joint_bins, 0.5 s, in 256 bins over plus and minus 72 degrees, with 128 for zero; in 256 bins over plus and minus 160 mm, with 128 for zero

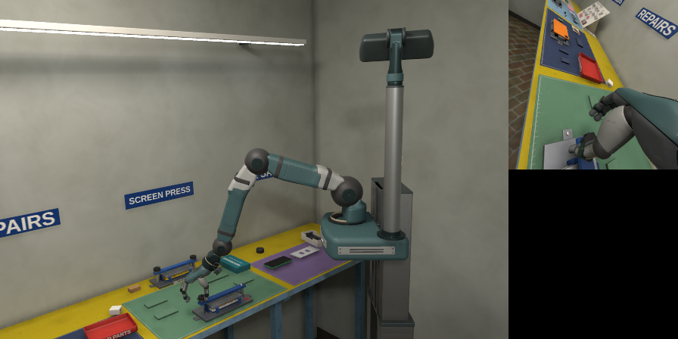R joints -1 63 98 -18 0, 640 29 84, 0 0 -100, 100 3 0, 55, tips 14 9 125, 21 79 126, 5 79 125. Torso joints 873. Base. Camera 255 1477 871, 9 -98 -19, -100 -9 -4

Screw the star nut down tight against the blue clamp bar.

134 130 123 131 128 123 127 131 127 128 128 128 128 128 128 128 128 128 128
